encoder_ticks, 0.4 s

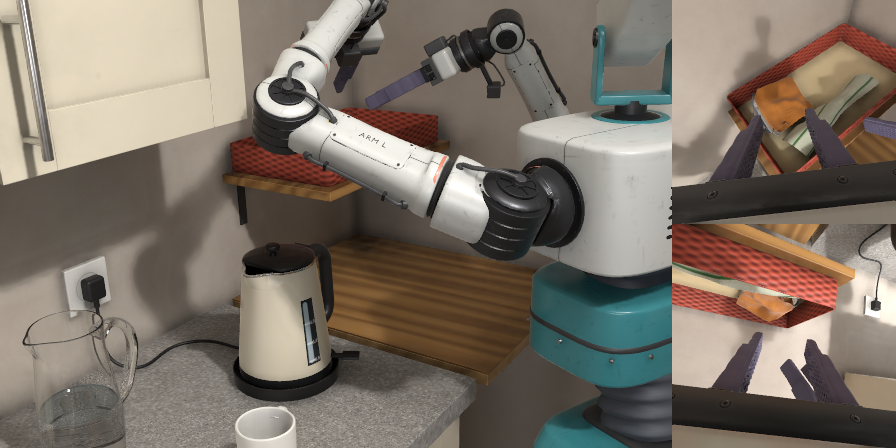R joints 74 -1 -33 100 38 -92 21, 565 87 421, 67 58 -46, -65 76 0, 57. L joints 117 40 -78 92 -103 84 45, 612 180 450, 74 -10 -66, -13 -99 0, 58. Torso joints 409. Base. Camera -638 871 672, 82 -47 -33, -51 -86 -4
2885,2038,1670,3181,2477,1000,2292,57,3375,2501,1156,3092,878,3000,2562,58,409,0,0,2048

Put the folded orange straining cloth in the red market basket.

2867,2060,1670,3293,2458,929,2356,92,3432,2569,1161,3256,910,3070,2681,92,408,0,0,2048
